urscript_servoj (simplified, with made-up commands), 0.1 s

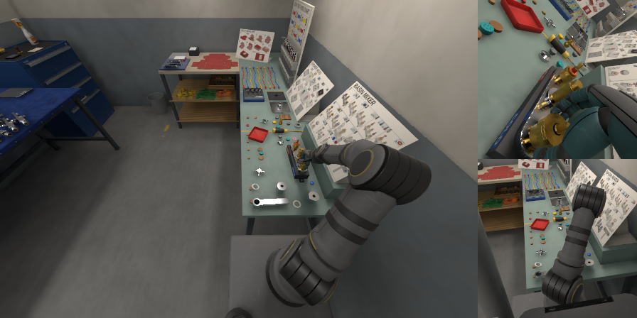R joints 46 30 23 110 7 8 -29, 513 -170 887, -2 -1 -100, 99 -12 -1, 44, tips 12 11 104, 20 67 105, 5 67 106. Torso joints 548. Base. Head 0 50. Camera 17 158 1516, 64 0 -77, 0 -100 0
servoj([0.7942, 0.5267, 0.3987, 1.9126, 0.1198, 0.1392, -0.5058])
rq_move(116)
set_thumb([0.012, 0.011, 0.104])
set_index([0.020, 0.067, 0.105])
set_middle([0.005, 0.067, 0.106])
set_torso([0.548])
set_base([0.000, 0.000, 0.0000])
set_head([-0.0011, 0.8729])

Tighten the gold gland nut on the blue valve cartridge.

servoj([1.1548, 0.7577, 0.7704, 1.7246, 0.0847, 0.4539, -1.0910])
set_middle([0.005, 0.067, 0.105])
set_base([0.000, 0.000, -0.0005])
